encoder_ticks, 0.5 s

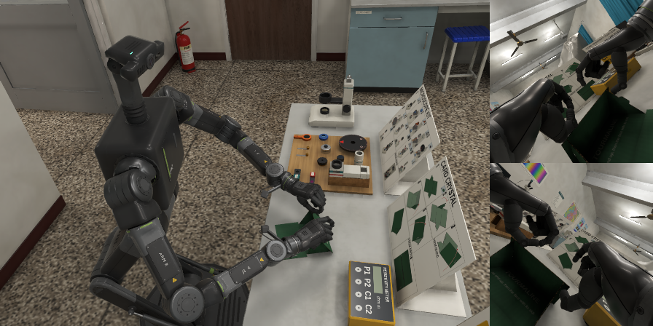R joints 25 32 -47 92 -21 -9 60, 551 -73 90, 60 38 -71, 60 38 71, 41, tips 15 8 117, 15 85 118, 6 43 74, -10 40 66, -21 39 60. L joints 37 33 -66 90 -53 -13 100, 543 19 92, 56 -44 -70, -55 44 -72, 0, tips 17 -41 104, 20 -52 107, 7 -43 68, -10 -41 61, -22 -40 55. Torso joints 315. Base. Camera 429 -951 1119, -10 77 -63, 99 6 -9
2329,2413,1508,3098,1810,1946,2733,41,15,8,117,15,85,118,6,43,74,-10,40,66,-21,39,60,2466,2419,1300,3073,1449,1905,3188,0,17,-41,104,20,-52,107,7,-43,68,-10,-41,61,-22,-40,55,315,0,0,2048

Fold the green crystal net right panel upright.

2232,2313,1581,3175,1678,1760,2735,41,15,8,117,15,85,118,6,43,74,-10,40,66,-21,39,59,2449,2409,1319,3060,1425,1919,3194,0,18,-40,105,20,-52,107,7,-43,68,-10,-41,62,-21,-40,54,315,0,0,2048
